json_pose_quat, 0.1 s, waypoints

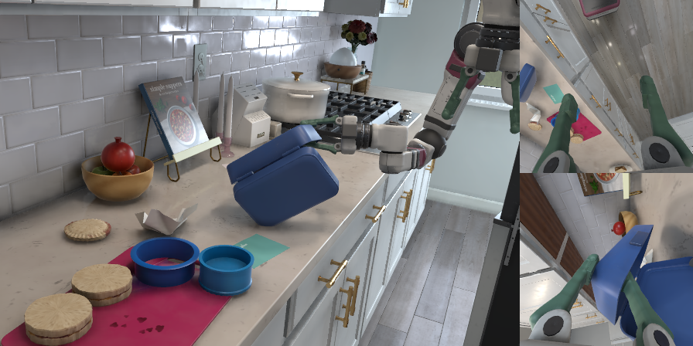R 437 -462 212, 53 -85 -6, 37 30 -88, 26. L 537 -41 348, 0 0 -100, 0 100 0, 100. Camera 1454 199 518, -75 -58 -33, -63 77 8
{"right": {"position": [0.437, -0.462, 0.212], "rotation": [0.344, -0.023, 0.729, -0.591], "gripper": 0.026}, "left": {"position": [0.537, -0.041, 0.348], "rotation": [0.000, 0.000, -1.000, 0.000], "gripper": 0.100}}

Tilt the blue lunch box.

{"right": {"position": [0.423, -0.463, 0.193], "rotation": [0.373, 0.036, 0.721, -0.582], "gripper": 0.014}, "left": {"position": [0.537, -0.042, 0.348]}}
